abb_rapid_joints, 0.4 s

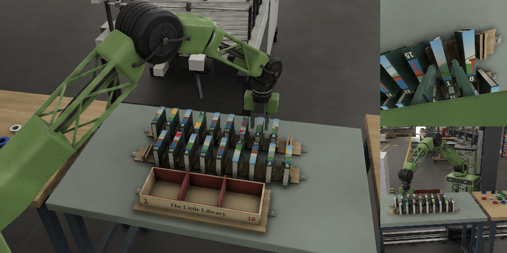R joints 2 55 73 0 53 -38, 1041 -41 79, 0 0 -100, 58 -81 0, 37. Torso joints 641. Base. Camera 199 -758 933, 48 64 -61, 77 -63 -6
MoveAbsJ [2.4,54.5,72.9,0.0,52.7,-37.9], vmax, fine, tool0;
g_MoveTo 37.0;
Set_torso [640.5];
Set_base [0.0,0.0,0.0];

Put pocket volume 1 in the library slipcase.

MoveAbsJ [2.4,54.6,72.8,0.0,52.6,-37.9], vmax, fine, tool0;
g_MoveTo 10.0;
